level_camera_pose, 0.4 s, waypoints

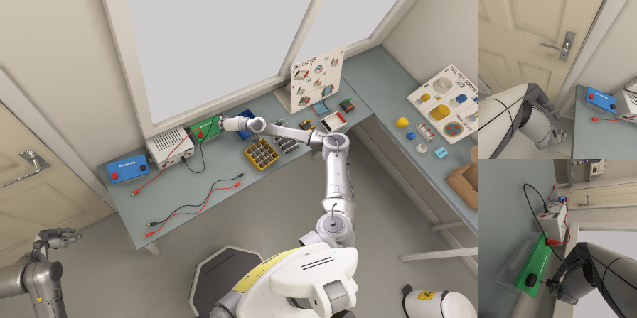R 126 1116 725, -29 63 72, -94 -4 -35, 0, tips 17 40 134, 17 62 135, 7 49 68, -11 47 60. L -384 1008 139, 61 70 38, 77 -41 -49, 10, tips 15 -32 134, 16 -69 135, 7 -46 79, -11 -43 71. Base. Camera 2029, 17 89 42, 98 -18 0
R531779431471563572406496465000t500500500i500500500m500500500r500500500 L404752285561570538577459451010t500500500i500500500m500500500r500500500 B500500500

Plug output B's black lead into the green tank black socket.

R532782431t503535482i508466481m500499500r500499500 Li500501500
